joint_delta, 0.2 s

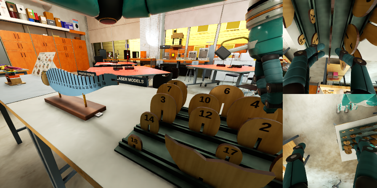R joints 19 147 19 88 -30 109 111, 292 -328 1333, 0 0 -100, 0 100 0, 126, tips 0 -75 146, 12 74 147, -12 74 147. L joints 94 40 -68 89 -84 77 79, 494 -9 980, 1 -29 -96, 98 19 -4, 26, tips 0 22 146, 12 -21 147, -12 -21 147. Torso joints 472. Base. Head 41 20. Camera 178 62 1064, 71 62 -34, 66 -75 0

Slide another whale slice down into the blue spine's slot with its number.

R499500500500500500500500 L494499497501495494500499t500500500i500500500m500500500 B500500500 E500500
